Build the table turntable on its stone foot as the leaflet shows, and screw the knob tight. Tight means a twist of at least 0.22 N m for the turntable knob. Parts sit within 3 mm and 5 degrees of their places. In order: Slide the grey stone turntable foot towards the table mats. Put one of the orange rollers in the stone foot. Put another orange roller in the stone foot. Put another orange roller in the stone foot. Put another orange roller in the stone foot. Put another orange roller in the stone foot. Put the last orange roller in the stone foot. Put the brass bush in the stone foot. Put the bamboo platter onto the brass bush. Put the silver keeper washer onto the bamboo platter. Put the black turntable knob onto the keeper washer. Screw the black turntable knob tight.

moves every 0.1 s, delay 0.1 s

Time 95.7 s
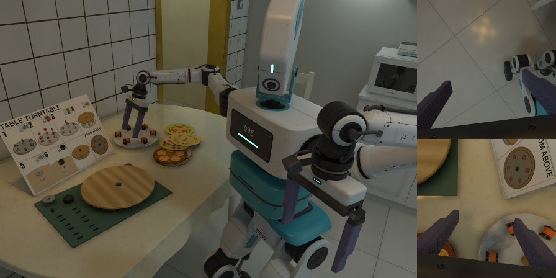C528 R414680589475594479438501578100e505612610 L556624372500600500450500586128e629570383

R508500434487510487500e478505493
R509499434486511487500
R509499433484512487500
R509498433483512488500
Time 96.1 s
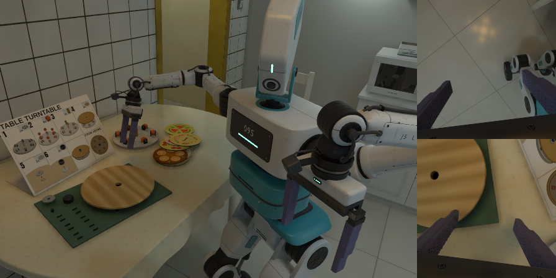C528 R417680559488593465453526584100e497613607 L556624372500600500450500586128e629570383

R509498433483511489500
R509497433482512491500
R509497433482512492500
R509497434481512493500
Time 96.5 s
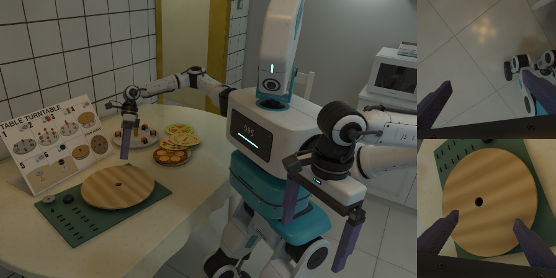C528 R421679530494582444474553581100e490613604 L556624372500600500450500586128e629570383

R509496434480512494500
R509495435480512496500
R509495436480512497500
R508495438481512498500
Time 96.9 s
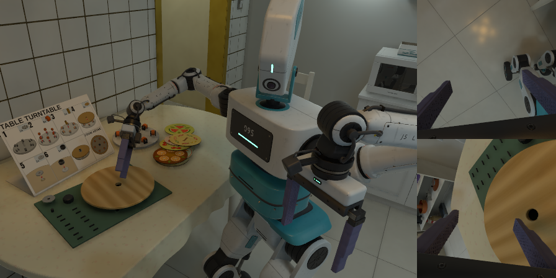C528 R425677500489564424494576565100e485614601 L556624372500600500450500586128e629570383

R506497452485510499500
R504497467489507500500
R503497475492505501500
R504497475492505501500
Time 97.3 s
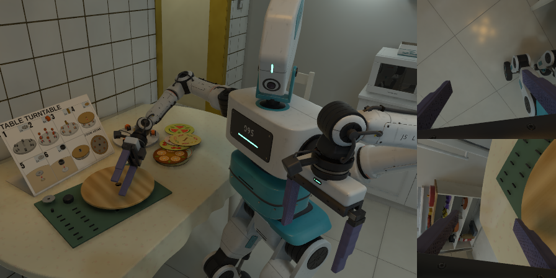C528 R428676479479546414505589546100e479617597 L556624372500600500450500586128e629570383

R504498475492505501500
R503499478493505501500
R503499480494504501500
R503499482495503501500e497522493
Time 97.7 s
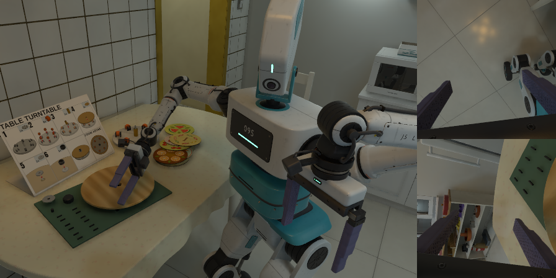C528 R430675468472536411507593535100e475623593 L556624372500600500450500586128e629570383

R503498482494504501500e499523494
R503498482494504501500e499524492
R503496481494503501500
R504498480494504501500
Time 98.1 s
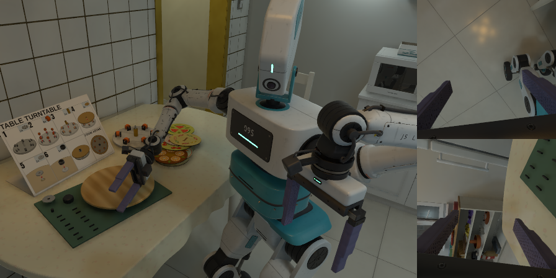C528 R431674460467527410507596527100e474633590 L556624372500600500450500586128e629570383

R504497475492506502500
R504497476492505502500
R502499486495503501500
R501500495
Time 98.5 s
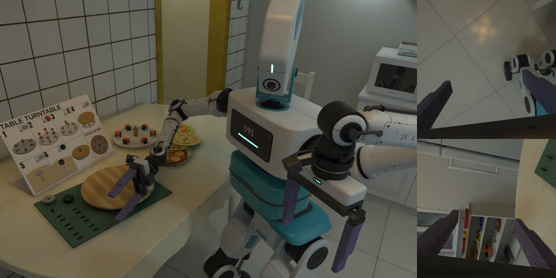C528 R433673450460517410506599516100e474646583 L556624372500600500450500586128e629570383

hold
hold
hold
B499500495
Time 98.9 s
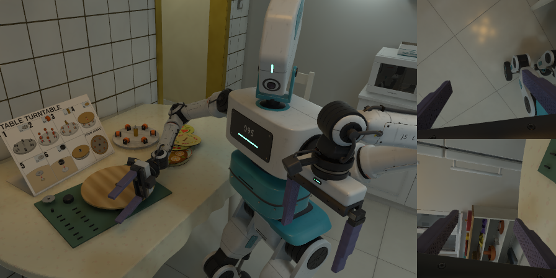C528 R433673449459515410506599514100e474648582 L556624372500600500450500586128e629570383

B497500484
B494500470
R500500502 B491500457
L499500501 B489501446
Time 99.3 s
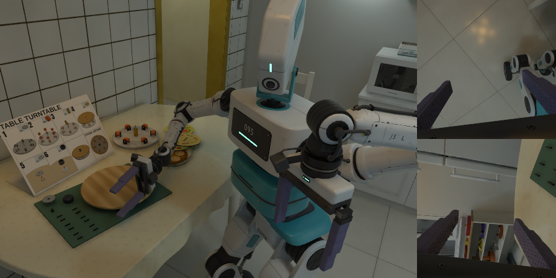C528 R433673458454516413507599514100e480648587 L550624373500600500455500589128e625570381

B487501438
B486501432
B486501428
R500500501 B486501426
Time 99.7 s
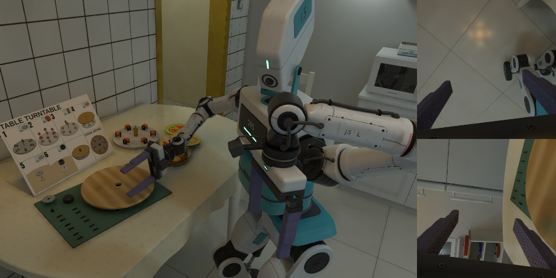C528 R435673488438516423510599512100e504647604 L533624381500600500474500596128e609569374

B486501428
B486501432
R500499499 B487501438
B489500447
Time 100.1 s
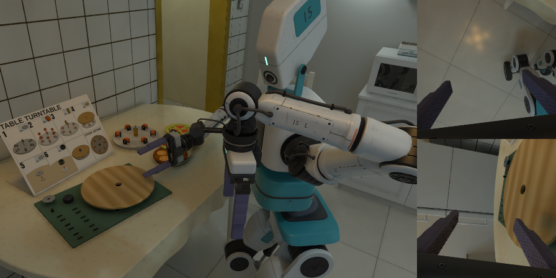C528 R443673519423516438512599510100e537647617 L516624393500600500495500600128e589569370

B492500458
B494500470
R499500499 L500500499 B497500484
R499500498
